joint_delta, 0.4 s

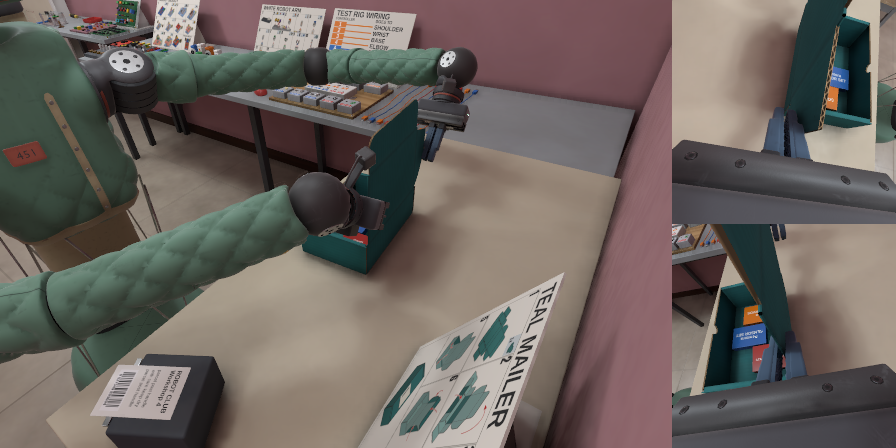R joints 82 5 -78 73 116 -57 -47, 805 355 147, -21 78 -59, 97 26 0, 6. L joints 59 75 -49 85 121 -84 -68, 762 604 139, 16 -67 -73, -97 -23 0, 3. Torso joints 508. Base. Camera 1189 -94 586, -57 53 -62, 71 70 -6

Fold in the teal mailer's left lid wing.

R499501501500500501500494 L473525508533536528496547 B500500500
